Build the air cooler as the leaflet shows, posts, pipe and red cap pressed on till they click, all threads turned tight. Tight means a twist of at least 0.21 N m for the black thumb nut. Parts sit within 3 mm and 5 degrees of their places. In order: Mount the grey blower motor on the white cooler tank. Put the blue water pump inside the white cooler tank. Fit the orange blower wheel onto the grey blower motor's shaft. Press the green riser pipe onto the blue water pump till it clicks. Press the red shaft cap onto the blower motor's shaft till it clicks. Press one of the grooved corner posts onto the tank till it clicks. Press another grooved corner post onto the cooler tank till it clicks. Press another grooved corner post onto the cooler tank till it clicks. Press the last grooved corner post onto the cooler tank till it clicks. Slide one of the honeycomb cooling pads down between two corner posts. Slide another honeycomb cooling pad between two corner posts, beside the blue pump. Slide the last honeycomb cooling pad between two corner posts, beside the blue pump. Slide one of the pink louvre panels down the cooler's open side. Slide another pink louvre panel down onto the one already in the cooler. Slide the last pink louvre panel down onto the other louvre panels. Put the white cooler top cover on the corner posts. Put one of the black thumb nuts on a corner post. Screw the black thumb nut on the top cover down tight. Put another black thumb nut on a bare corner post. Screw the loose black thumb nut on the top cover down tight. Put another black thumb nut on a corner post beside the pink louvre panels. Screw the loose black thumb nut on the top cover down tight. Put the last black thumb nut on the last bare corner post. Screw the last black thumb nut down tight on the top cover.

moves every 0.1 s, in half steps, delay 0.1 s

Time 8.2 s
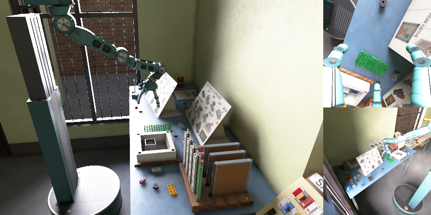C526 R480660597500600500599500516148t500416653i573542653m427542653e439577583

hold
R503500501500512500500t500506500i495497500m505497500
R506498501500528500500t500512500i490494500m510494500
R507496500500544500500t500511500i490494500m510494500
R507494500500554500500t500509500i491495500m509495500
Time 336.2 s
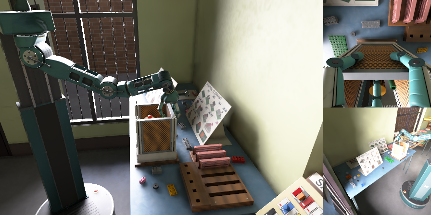C526 R511640513503600499463500407063t500454652i539523653m476514652e438594496

R500422500
R499432498
R499458498
R500484500
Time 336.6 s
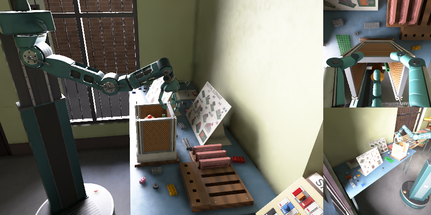C526 R511625513503600499463500407063t500454652i539523653m476514652e441589496

hold
hold
B501500500
B506500504
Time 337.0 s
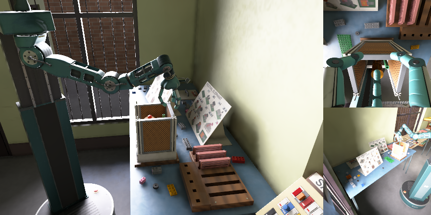C526 R511624513502600499463500407063t500454652i539523653m476514652e441588496

B516500510
B528500516
B540500517
B550500522
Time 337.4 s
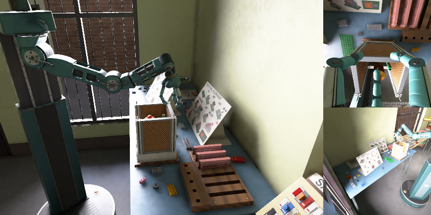C526 R515624517503600499468500405063t500454652i539523653m476514652e448589494

B558500529
B563501535
R499500503 B567501539
R501500504500498500500 B569501542
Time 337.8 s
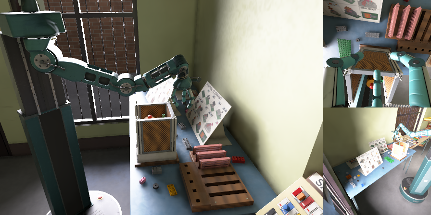C526 R531624515503600500477500403063t500454652i539523653m476514652e467589486

B568501542
B565501542
B560501540
B554501536
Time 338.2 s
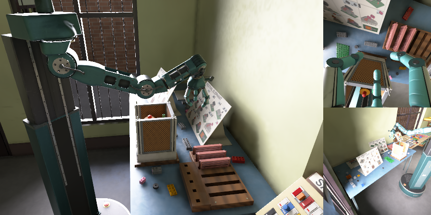C526 R549624516502600500490500401063t500454652i539523653m476514652e488588480

B545500531
B535500524
R496498501 B524500518
B512499510
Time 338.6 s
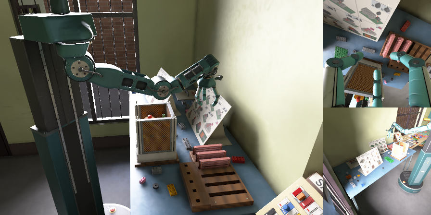C526 R560624519502600500498500400063t500454652i539523653m476514652e500588479

hold
R496496501
hold
hold
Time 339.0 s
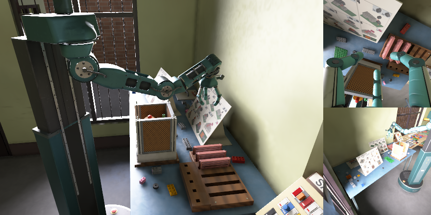C526 R560624520503600500498500400063t500454652i539523653m476514652e501588478

R503502498
hold
hold
hold
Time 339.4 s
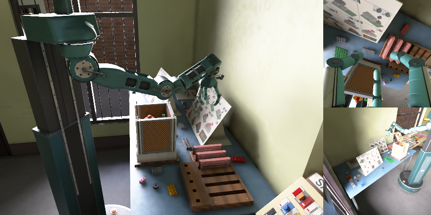C526 R561624520503600500499500400063t500454652i539523653m476514652e501588479

R504516481500510500500t500501500m485509500 B500500500
R513536458500522500500t500499500i501501499m484509500
R520554439501530502500i501501500
R521558434501534502500
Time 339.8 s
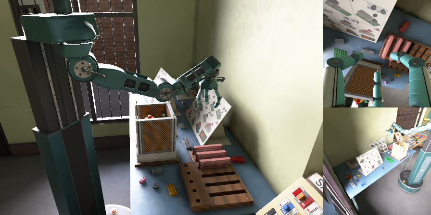C526 R562629515503600500489500401072t500454652i539523652m464521652e500594474

R518560429500536500500
R515560428500536500500
R512562427500536500500
R512562427498536501500t500501500
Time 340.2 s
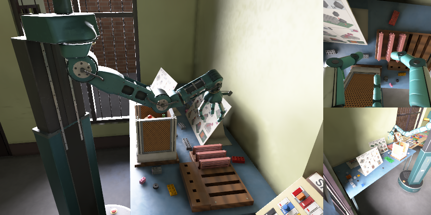C526 R565641500501600500464501407076t500453652i540523653m460523652e496603466

R511562426498536501500
R509562427500536500500
R505562427500536500500
R502560427500536500500
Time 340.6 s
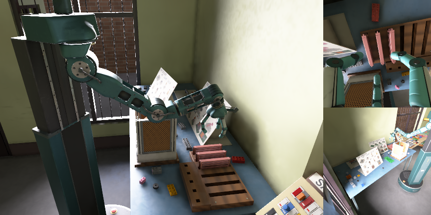C526 R567654485501600500441500419076t500454652i540523653m460523652e492610459

R499558429500536500500
R498556435500532500500
R498552453500522500500
R500546474500512500500
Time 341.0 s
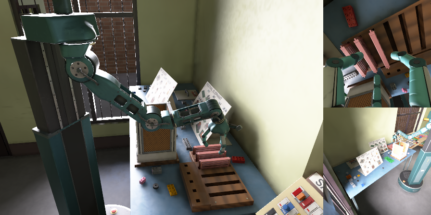C526 R567666470500600500423500436076t500454652i540523653m460523652e488616453

R499530491
hold
R500500500
hold
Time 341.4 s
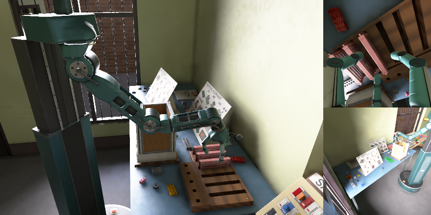C526 R567671468500600500421500438076t500454652i540523653m460523652e487616453

hold
hold
hold
R501522504
R500544507
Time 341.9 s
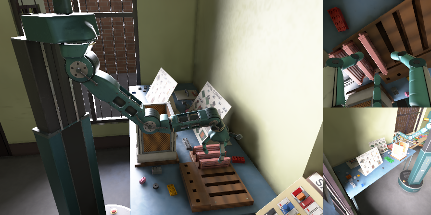C526 R567673469500600500421500438076t500454652i540523653m460523652e487616453

R499550506
R501540502
R503530498
R501522494
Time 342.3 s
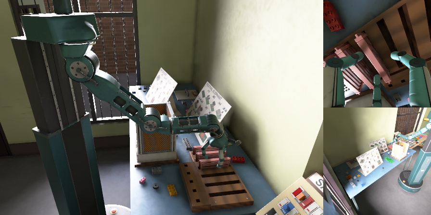C526 R567682469500600500422500438076t500454652i540523653m460523652e488615453

R499512496
hold
hold
hold
Ri494496501
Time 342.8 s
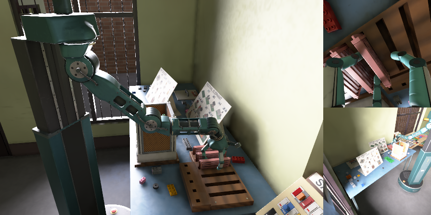C526 R567683469500600500422500438076t500454652i540523653m460523652e488615453

Ri496498502
Ri495497502
Ri494497501
Ri493496500
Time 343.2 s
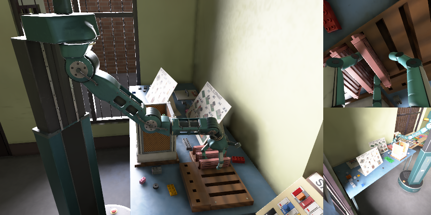C526 R567683469500600500422500438071t500454652i535520655m460523652e488615453

Ri492496499
Ri493496499
Ri493496499
Ri493496499
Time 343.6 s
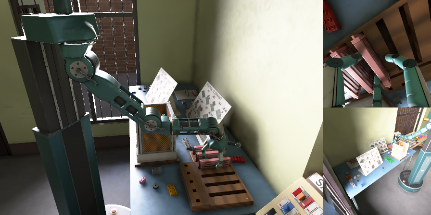C526 R567683469500600500422500438065t500454652i526515654m460523652e488615453

Ri493496499
Ri493496499
Ri493496499
Ri493496499
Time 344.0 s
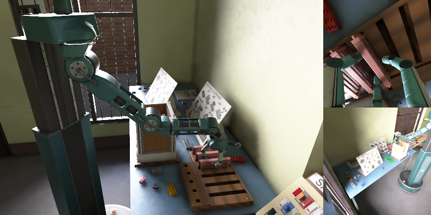C526 R567683469500600500422500438059t500454652i518510653m460523652e488615453

Ri493496498
Ri493496498
Ri493496497
Ri493496497
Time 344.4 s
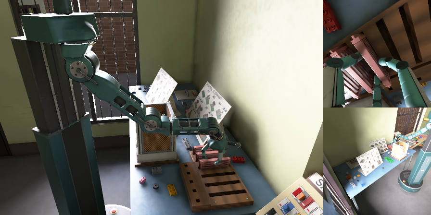C526 R567683469500600500422500438052t500454652i510506651m460523652e488615453

Ri493496497
Ri493496497
hold
Ri493496497
Ri492496496
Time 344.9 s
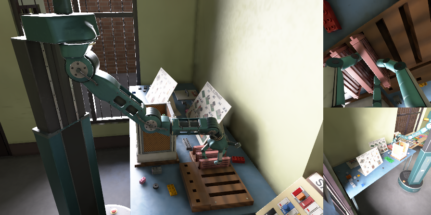C526 R567683469500600500421500438051t500454653i507504650m459523652e488615453

Ri492495495
Ri491495494
hold
hold
R500468500
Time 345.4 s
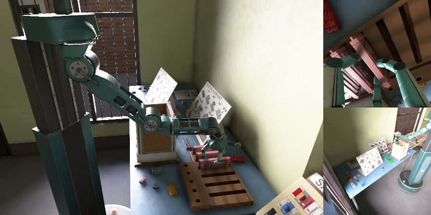C526 R567683469500600500421500438050t500453653i506504650m459523652e488615453

R500432500
R502404499
R500394500
R500388500
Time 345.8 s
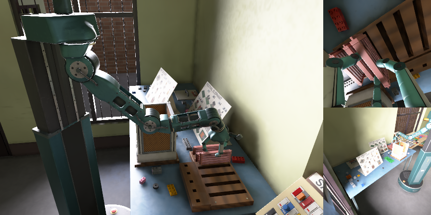C526 R567666469500600500421500438051t500453653i506504650m459524652e488616453

R500386500
R502388499
R500388500
R500388500
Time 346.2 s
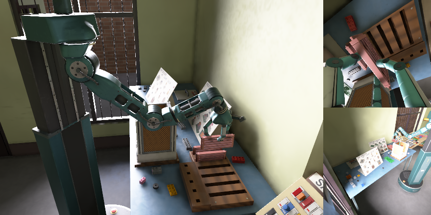C526 R567643469500600500422500438051t500453653i506504650m459524652e492611453

R500388500
R500388500
R500388500
R500392500
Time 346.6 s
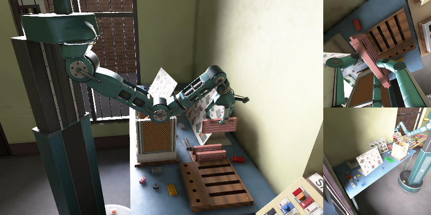C526 R567619469500600500421500438051t500453653i506504650m459524652e500601454

R500398500
R500414500
R500432500
R500464500
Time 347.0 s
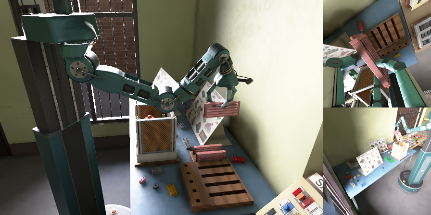C526 R567601469500600500421500438051t500453653i506504650m459524652e506589454

R500486500
hold
hold
hold
B495500502
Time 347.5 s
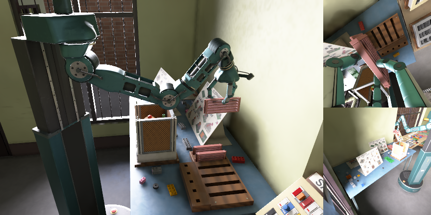C526 R567600469500600500422500438051t500453653i506504650m459524652e507588454

B487500504
B478500508
B469500511
B459499514
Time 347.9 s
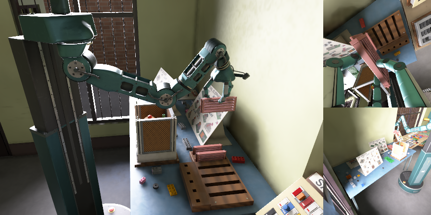C526 R561600475500600500423500437051t500453653i506504650m459524652e500588460

B451499517
B445499519
B439499520
R498498501 B434499523
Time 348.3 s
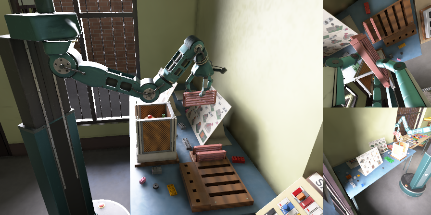C526 R540600494500600500426500432051t500453653i506504650m459524652e480588475

B430498524
B428498526
B427498525
B427498524
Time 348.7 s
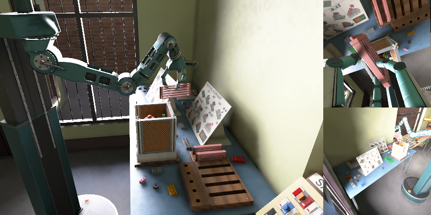C526 R510600518500600500431500427051t500453653i506504650m459524652e452588494

B428498524
B431499523
B435499522
B440499521
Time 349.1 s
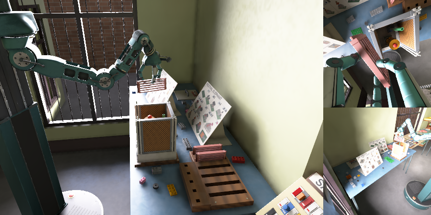C526 R480599537500600500436500423051t500453653i506504650m459524652e424588510

R502502499 B446499520
B453499516
R505502497 B461499514
B469499511
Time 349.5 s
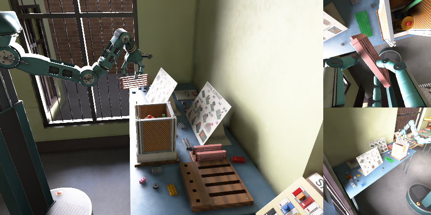C526 R458600551500600500441500420051t500453653i506504650m459524652e403588520

B478500507
B488500503
hold
R505502497
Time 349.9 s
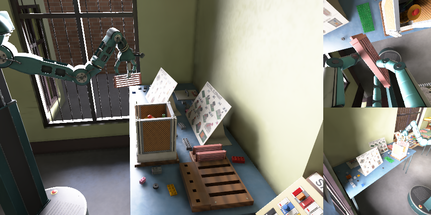C526 R451599554500600500442500419051t500453653i506504650m459524652e397588523

hold
hold
hold
hold
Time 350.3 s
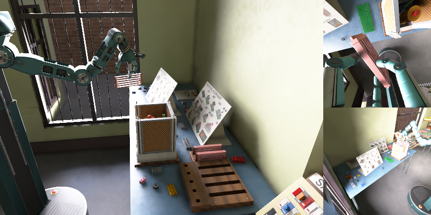C526 R452600553500600500442500419051t500453653i506504650m459524652e397588523

hold
hold
R525500476486484485500
R547500452471466471500
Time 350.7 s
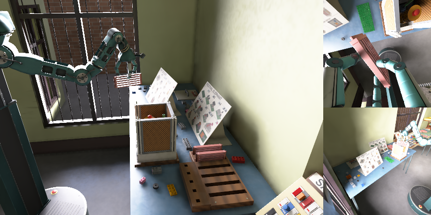C526 R454600552504600497445499417051t500453653i506504650m459524652e397588523

R565494438458452461500
R573488433450446456500
R578478437445442457500
R577470442444438458500
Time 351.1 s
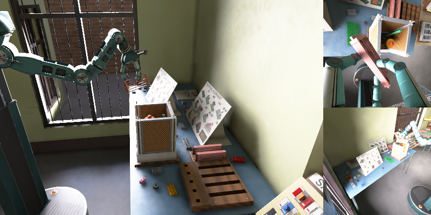C526 R469597538537588472476480405051t500453653i506504650m459524652e398588522

R572464453441436462500
R567462460439436466500
R562460471440436470500
R556458480439436473500
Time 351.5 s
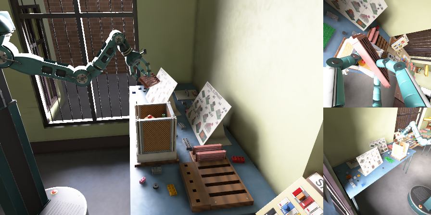C526 R484589529571561465508444418051t500453653i506504650m459524652e398588520

R548462490437436477500
R542466499435434481500
R535474506434434484500
R527478511435434485500
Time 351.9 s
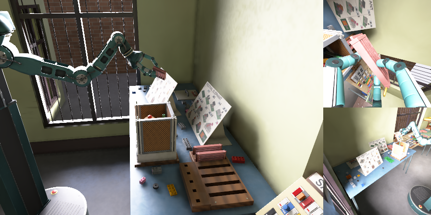C526 R494581528591536481527412460051t500453653i506503650m459524652e399588518

R517488515434434491500
R511496517435434495500
R504508517433436501500
R497516514433436503500
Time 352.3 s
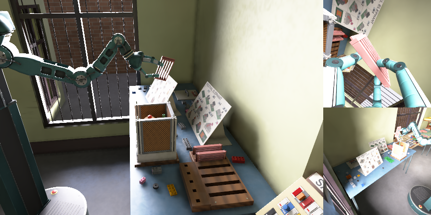C526 R497580532595531510529406518051t500453653i506503650m459524652e399589516

R488524510435436507500
R482530505434436510500
R473538496433436515500
R466544489433436518500
